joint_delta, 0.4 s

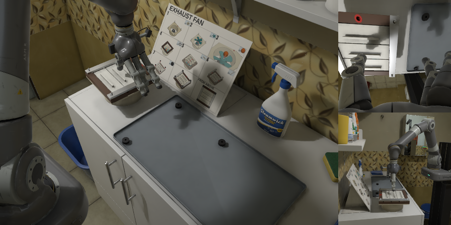R joints -35 30 -16 99 -10 63 101, 575 196 147, -1 -5 -100, -20 -98 5, 152, tips 0 -89 177, 30 125 157, 0 88 178, -30 124 157. Torso joints 781. Camera 26 -464 809, 53 47 -71, 65 -76 -2

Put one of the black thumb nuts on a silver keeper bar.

R503388488657530350512468t500515500i500500500m500480500r500499500
